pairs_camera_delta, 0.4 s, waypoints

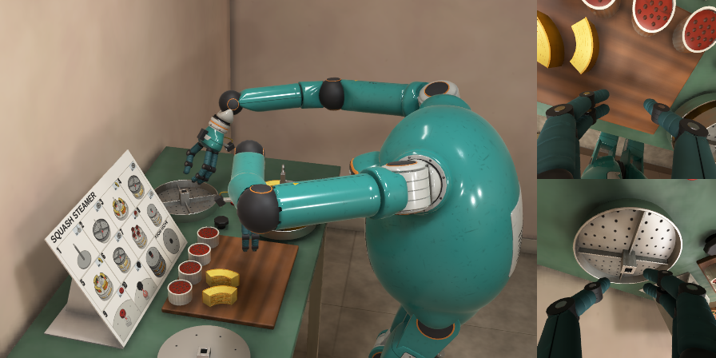R -220 -15 2065, -48 87 12, 57 41 -71, 45, tips 0 -32 146, 12 31 147, -12 31 147. L -48 148 1770, -2 87 49, -9 -49 87, 47, tips 0 33 145, 12 -32 146, -12 -32 146. Base. Camera 1097, 2 -87 -49

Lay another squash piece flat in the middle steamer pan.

R: position x=+0 y=+0 z=+0 grip=+1 thumb thumb_x=+0 thumb_y=+0 thumb_z=+0 index index_x=+0 index_y=+1 index_z=+0 middle middle_x=+0 middle_y=+1 middle_z=+0 | L: position x=-64 y=+55 z=-57 rotation rx=-0.1 ry=+9.9 rz=+6.3 grip=-1 thumb thumb_x=+0 thumb_y=+0 thumb_z=+0 index index_x=+0 index_y=+0 index_z=+0 middle middle_x=+0 middle_y=+0 middle_z=+0 | base forward=+0 left=+0 turn_left=+0.0
